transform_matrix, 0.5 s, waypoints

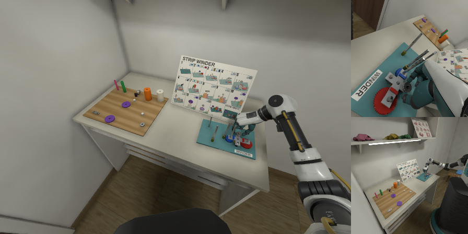R 464 -391 50, 0 0 -100, 38 92 0, 16, tips 15 25 124, 16 68 125, 7 44 70, -9 40 63, -22 40 57. Base. Head -8 43. Camera 102 -17 598, 68 -10 -72, -14 -99 0
matrix: -0.924 0.381 0.000 0.464 0.381 0.924 0.000 -0.391 0.000 0.000 -1.000 0.050; gripper: 0.016; thumb: 0.015 0.025 0.124; index: 0.016 0.068 0.125; middle: 0.007 0.044 0.070; ring: -0.009 0.040 0.063; little: -0.022 0.040 0.057
base: 0.000 0.000 0.000
head: -0.141 0.752

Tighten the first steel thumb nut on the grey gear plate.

matrix: -0.913 0.408 0.001 0.464 0.408 0.913 0.001 -0.392 0.000 0.002 -1.000 0.050; gripper: 0.009; thumb: 0.015 0.029 0.124; index: 0.015 0.062 0.126; middle: 0.006 0.044 0.074; ring: -0.010 0.040 0.066; little: -0.021 0.040 0.060
